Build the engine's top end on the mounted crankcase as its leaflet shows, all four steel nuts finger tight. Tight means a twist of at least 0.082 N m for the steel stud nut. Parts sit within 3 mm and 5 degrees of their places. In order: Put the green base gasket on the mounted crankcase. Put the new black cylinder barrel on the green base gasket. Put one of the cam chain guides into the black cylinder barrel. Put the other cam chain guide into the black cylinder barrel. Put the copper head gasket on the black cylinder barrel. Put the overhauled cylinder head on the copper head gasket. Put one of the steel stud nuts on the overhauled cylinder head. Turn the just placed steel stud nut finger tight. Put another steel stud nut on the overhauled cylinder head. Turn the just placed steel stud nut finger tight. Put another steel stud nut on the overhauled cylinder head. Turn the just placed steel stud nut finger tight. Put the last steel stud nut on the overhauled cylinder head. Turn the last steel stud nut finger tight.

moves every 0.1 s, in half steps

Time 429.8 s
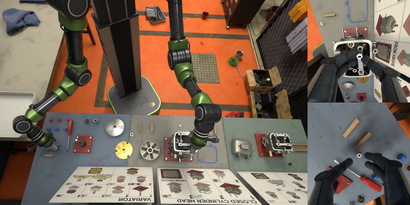C566 R371757299500600500426500567025t500478645i512520647m488520647e412697378 L555708290501600500478500402006t500513646i512489647m488490647e541675389

Li500501499m500503499
Lt500492496i500506497m500504497
Lt500486494i500510496m500507496
Lt500487494i500510496
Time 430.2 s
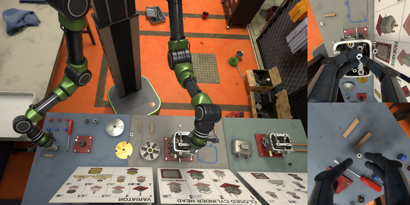C566 R371757299500600500426500567025t500478645i512520647m488520647e412697378 L555708290501600500478500402001t500511645i512489647m488496644e541675389

L502498504t500487494i500511496m500506498
Lt500486493i500513494m500505498
Lt500485493i500515494m500505498
hold
Lm500503498
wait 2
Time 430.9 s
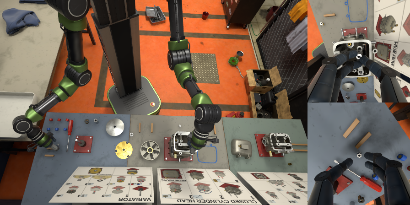C566 R371757299500600500426500567025t500478645i512520647m488520647e413697378 L555708290501600500478500402000t500510645i512489647m488501642e541675389

L504498508500538500500
L505498509500572500500
L505498507500568500500
hold
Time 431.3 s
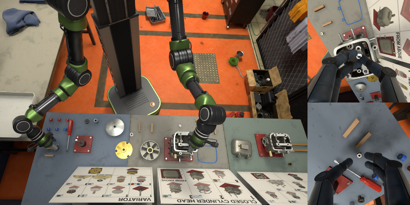C566 R371757299500600500426500567025t500478645i512520647m488520647e413697378 L555708290501600500451501413000t500510645i512489647m488501642e543673387

hold
L503498505
hold
hold
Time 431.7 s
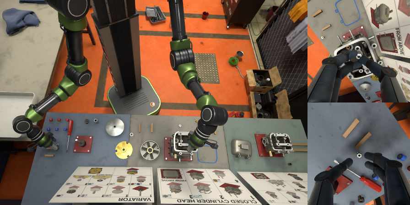C566 R371757299500600500426500567025t500478645i512520647m488520647e413697378 L555708290501600500447500415000t500510645i512489647m488501642e544673387

L505498507500540500500
L506498508500572500500
L508498506500568500500
hold
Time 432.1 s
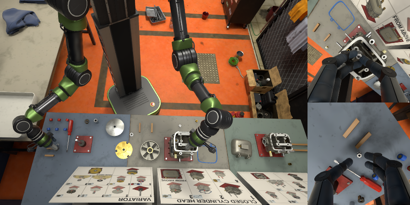C566 R371757299500600500426500567025t500478645i512520647m488520647e413697378 L555708291501600500423501437000t500510645i512489647m488501642e546669384

L505498504499514502500
hold
hold
hold
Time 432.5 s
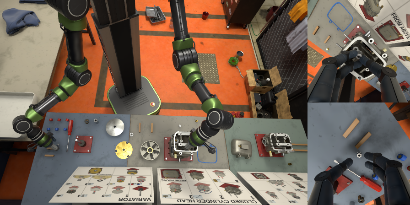C566 R371757299500600500426500567025t500478645i512520647m488520647e413697378 L555708291500600500421500439000t500510645i512489647m488501642e546669384

L506498505500538500500i500515493
L508498506500570500500
L506498505500568500500
hold
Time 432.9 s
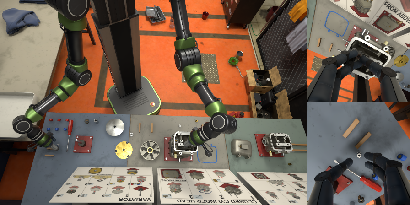C566 R371757299500600500426500567025t500478645i512520647m488520647e413697378 L556708291501600500406500467000t500510645i512489647m488501642e548664380

hold
hold
hold
L506498502500522500500
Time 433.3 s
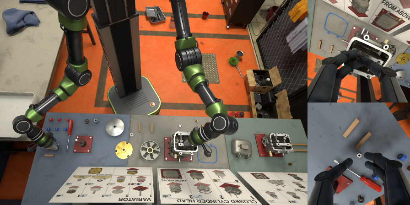C566 R371757299500600500426500567025t500478645i512520647m488520647e413697378 L556708291500600500405500470000t500510645i512489647m488501642e549663379

L506498502500540500500
L506496502500538500500
hold
hold
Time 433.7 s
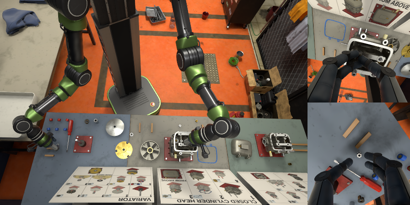C566 R371757299500600500426500567025t500478645i512520647m488520647e413697378 L556708291500600500401500488000t500507644i512492646m488502642e549658376

Lt500489495i500514494
hold
L505498504
L505498504500510500500
L506498502500530500500
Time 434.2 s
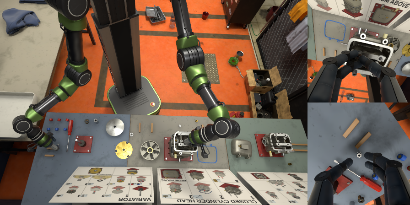C566 R371757299500600500426500567025t500478645i512520647m488520647e413697378 L556708291500600500400500492000t500509645i512491646m488502642e550658376

L506498502500538500500
hold
hold
hold
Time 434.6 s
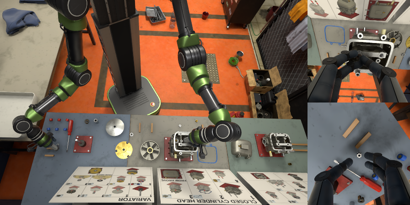C566 R371757299500600500426500567025t500478645i512520647m488520647e413697378 L556708291500600500400500506000t500510645i512490647m488503641e550653373

hold
L505500504500522500500
L506500502500538500500
L506500502500536500500
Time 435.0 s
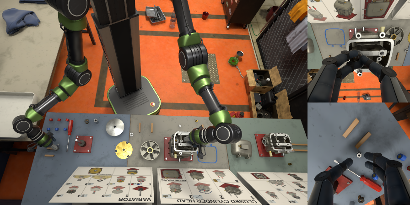C566 R371757299500600500426500567025t500478645i512520647m488520647e413697378 L557708291500600500402500519000t500510645i512490647m488503641e550650372

hold
hold
hold
hold
L502498504i500517492
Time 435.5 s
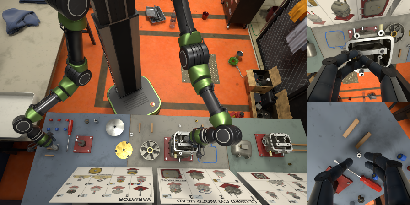C566 R371757299500600500426500567025t500478645i512520647m488520647e413697378 L557708291500600500403500525000t500510645i512490647m488503641e551647370

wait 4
L502498504
hold
hold
Lt500490496i500513494m500501500
Lt500497499i500504499
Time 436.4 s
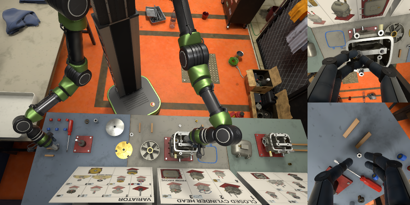C566 R371757299500600500426500567025t500478645i512520647m488520647e413697378 L557707291500600500403500525000t500510645i512489647m488503641e550648370

Lt500501500i500499500m500499500
Lt500502500i500498500m500497500
Lt500503499i500497499m500495500
Lt500504500i500496500m500493501
